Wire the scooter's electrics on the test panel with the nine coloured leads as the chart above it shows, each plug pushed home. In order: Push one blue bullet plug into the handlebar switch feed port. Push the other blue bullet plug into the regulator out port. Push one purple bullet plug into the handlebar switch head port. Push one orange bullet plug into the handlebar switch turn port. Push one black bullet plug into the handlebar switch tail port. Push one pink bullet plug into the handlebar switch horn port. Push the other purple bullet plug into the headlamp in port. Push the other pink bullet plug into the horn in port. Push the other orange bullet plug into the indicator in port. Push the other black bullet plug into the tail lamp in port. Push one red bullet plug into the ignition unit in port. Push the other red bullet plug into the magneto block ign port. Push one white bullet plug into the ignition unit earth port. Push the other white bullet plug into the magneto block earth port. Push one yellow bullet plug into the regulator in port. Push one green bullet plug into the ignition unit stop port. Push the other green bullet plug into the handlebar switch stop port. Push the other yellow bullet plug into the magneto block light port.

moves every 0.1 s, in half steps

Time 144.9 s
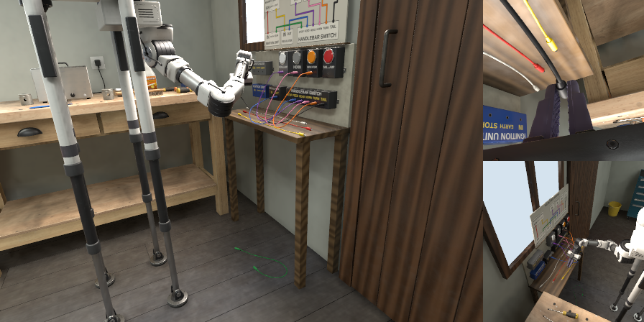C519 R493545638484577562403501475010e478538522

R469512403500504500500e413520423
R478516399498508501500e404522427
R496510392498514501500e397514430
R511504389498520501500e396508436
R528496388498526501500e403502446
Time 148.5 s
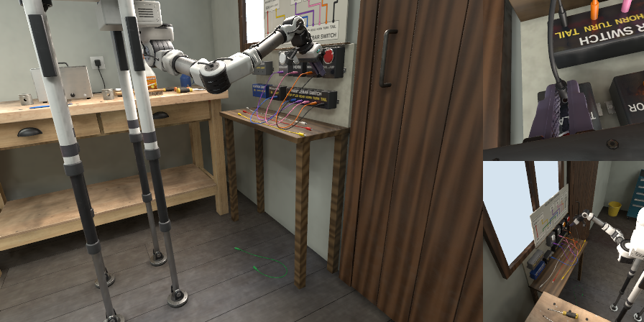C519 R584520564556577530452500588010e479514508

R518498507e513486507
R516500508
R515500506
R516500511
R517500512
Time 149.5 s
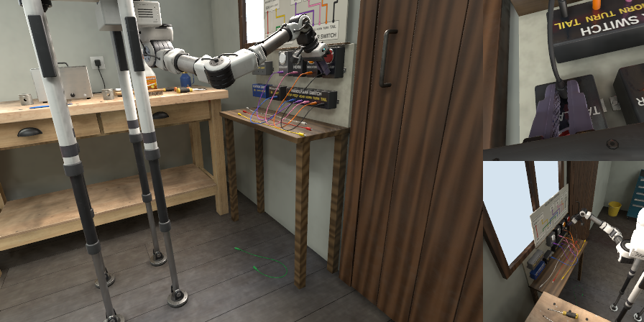C519 R588519565554579530452500588010e482511510

R502500503
hold
hold
R500500500500500500500
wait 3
R500500500500500500513
hold
hold
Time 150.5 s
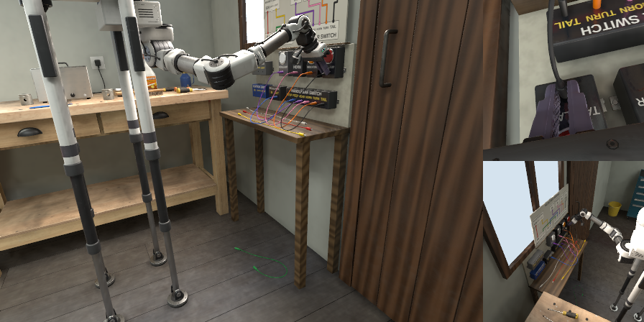C519 R588519565555578530452500588010e482511510

R500500500
hold
hold
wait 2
R493484500502498499500
R482468506502496499496
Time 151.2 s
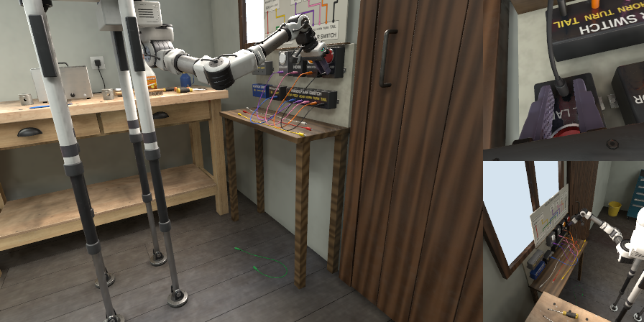C519 R587517565555578531451500587023e482511510

R463468528502492499500
R446482554500486500500
R428494570500478500500e488512491
R417500576500472500500e488512491
R410506576498468501500e488518494
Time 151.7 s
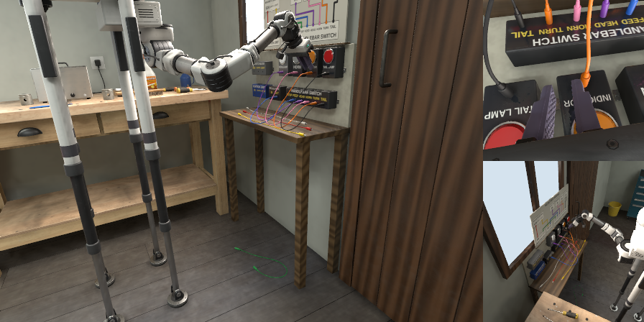C519 R570514580550577539437501578019e479513508

R408510578498464501500e493520500
R409514579498462504500e495520504
R411520578498462504500e502516509
R413524581496462505500
R415526583495462504500
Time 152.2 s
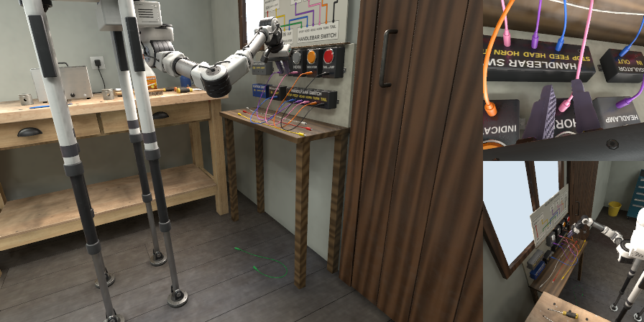C519 R548519600533580551416500554019e479518509

R419526585497464502500
R423528587497464502500e518512527
R427532589497464502500e522506529
R428534587496464501500
R429536589497464502500
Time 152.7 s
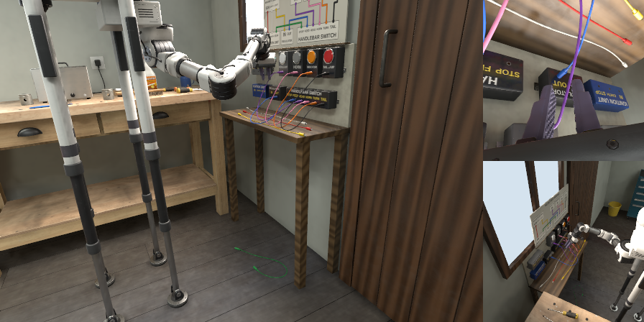C519 R528527622515582555403501525019e484521516

R435536590497466502500
R439540592498466501500e530514553
R442544592499466498500e528512557
R445546590500466500500e526516561
R448550590500466500500e524518565
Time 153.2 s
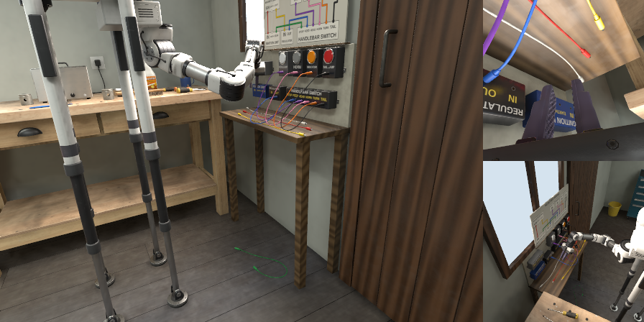C519 R513537645497583556400500495019e491525530

R452556589503466500500e520522565
R457560588503466500500
R465570582506464501500
R471576577507464502500
R482580562510466503500
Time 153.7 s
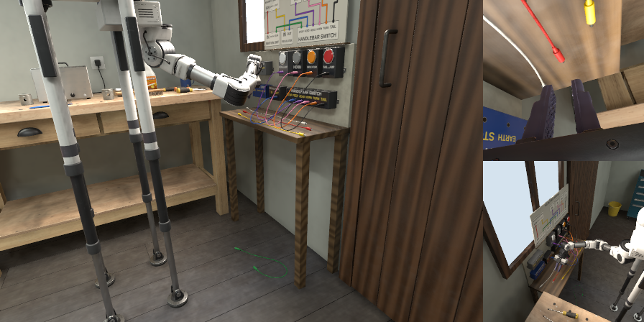C519 R504555666478580555407499464019e495532548

R491576547510470503500e493532540
R499562528510478503500
R504544515507486502500
R504524505
hold
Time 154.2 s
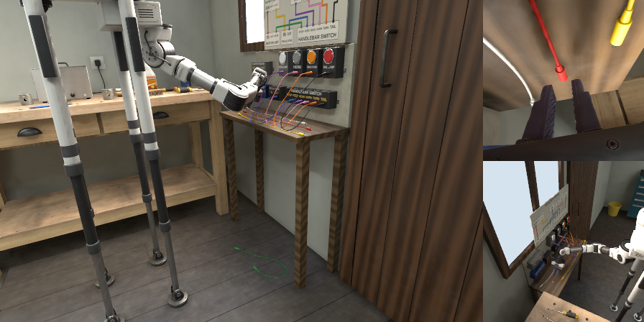C519 R503567672468577556413500451019e493538554

hold
R500500500500500500500
R500500500
R498502501
R494512512500502500500
R488522524500504500500
R488528524
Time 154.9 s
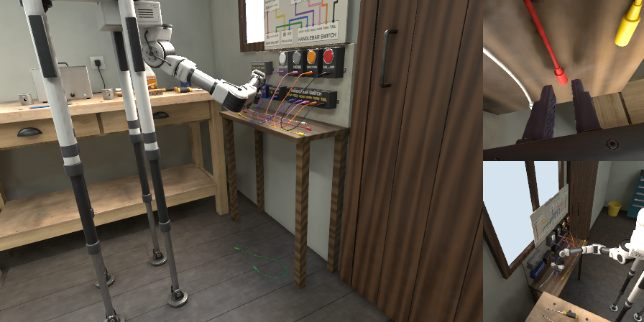C519 R502570675469577556412500452019e492539556

R495526516
R500522507
R500520503
R498514501
hold
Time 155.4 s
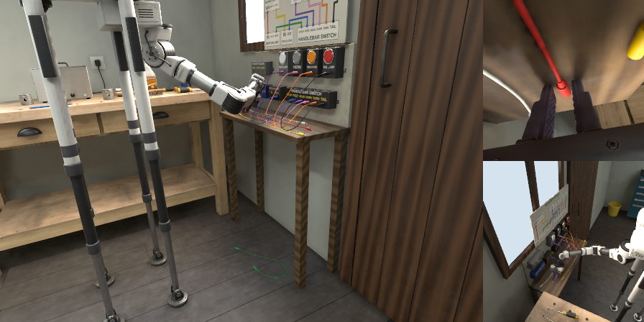C519 R502574676469577557412500452019e491542558

hold
R500504500500502500480
hold
hold
hold
hold
